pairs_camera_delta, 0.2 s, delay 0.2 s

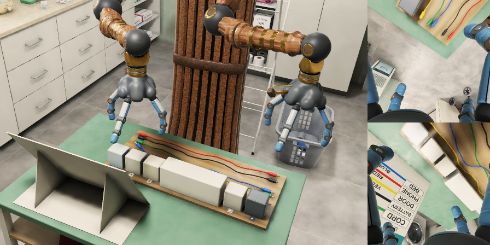R -158 1 1369, -6 85 52, 92 26 -31, 167, tips 0 -94 179, 144 0 159, 0 93 179, -144 0 159. L 356 26 1296, -5 84 54, -83 -34 45, 167, tips 0 94 179, 144 0 159, 0 -92 179, -142 0 161. Camera 1854, 5 -84 -55

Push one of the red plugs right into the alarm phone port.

R: position x=+19 y=+9 z=+5 rotation rx=-2.8 ry=+6.2 rz=+5.8 grip=-27 thumb thumb_x=+0 thumb_y=+11 thumb_z=+0 index index_x=+2 index_y=+0 index_z=-1 middle middle_x=+0 middle_y=-18 middle_z=+0 ring ring_x=-2 ring_y=+0 ring_z=-1 | L: position x=-3 y=+3 z=+36 rotation rx=-1.5 ry=+18.0 rz=+12.5 grip=-27 thumb thumb_x=+0 thumb_y=-11 thumb_z=+0 index index_x=+2 index_y=+0 index_z=-1 middle middle_x=+0 middle_y=+18 middle_z=+0 ring ring_x=-4 ring_y=+0 ring_z=-4
